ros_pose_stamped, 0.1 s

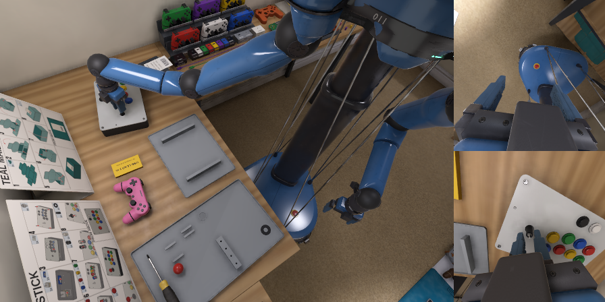R 261 -779 879, 0 0 -100, -12 -99 0, 21. L 180 216 722, 0 0 -100, 0 -100 0, 94. Base. Camera 664 -151 1734, -45 -15 -88, -46 89 8
right_pose: {position: {x: 0.2615, y: -0.7786, z: 0.8790}, orientation: {x: 0.998, y: -0.062, z: -0.001, w: 0.001}}
right_gripper: {position: 0.0209}
left_pose: {position: {x: 0.1796, y: 0.2160, z: 0.7217}, orientation: {x: -1.000, y: 0.000, z: 0.000, w: 0.000}}
left_gripper: {position: 0.0940}
base: {forward: 0.0000, left: 0.0000, turn_left: 0.000}

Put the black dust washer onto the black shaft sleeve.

right_pose: {position: {x: 0.2616, y: -0.7787, z: 0.8897}, orientation: {x: 0.998, y: -0.062, z: -0.002, w: 0.000}}
base: {forward: 0.0000, left: 0.0001, turn_left: 0.000}
